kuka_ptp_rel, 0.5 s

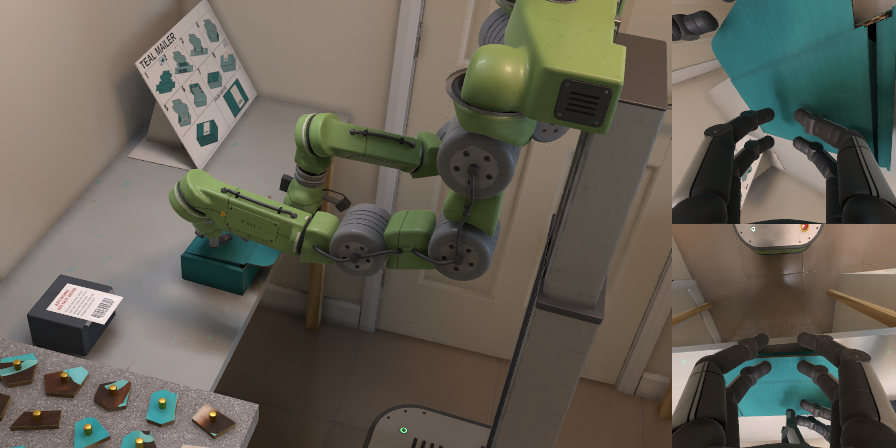R joints -34 -31 82 57 41 -128 -11, 420 9 101, 13 0 -99, 2 100 0, 31, tips 19 -24 145, 18 23 145, -18 23 145, -18 -24 145. L joints 0 -2 61 37 78 -111 -72, 564 27 102, 7 -67 -74, 38 70 -60, 21, tips 19 18 147, 18 -19 147, -18 -19 147, -18 19 146. Torso joints 725. Base. Camera 17 1251 1135, 20 -77 -61, -95 -31 7

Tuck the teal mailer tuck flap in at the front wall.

R: PTP_REL {A1 1.93, A2 4.65, A3 -0.97, A4 -4.15, A5 1.32, A6 -0.76, A7 -1.27}
R: GRIP(35.8)
R: SET_thumb({thumb_x 0.0, thumb_y -9.8, thumb_z 3.0})
R: SET_index({index_x 0.0, index_y 14.2, index_z 3.9})
R: SET_middle({middle_x 0.0, middle_y 14.2, middle_z 3.9})
R: SET_ring({ring_x 0.0, ring_y -13.6, ring_z 4.0})
L: PTP_REL {A1 0.00, A2 -0.16, A3 0.12, A4 0.10, A5 0.02, A6 -0.04, A7 0.04}
L: GRIP(26.0)
L: SET_thumb({thumb_x -0.1, thumb_y 1.1, thumb_z 0.7})
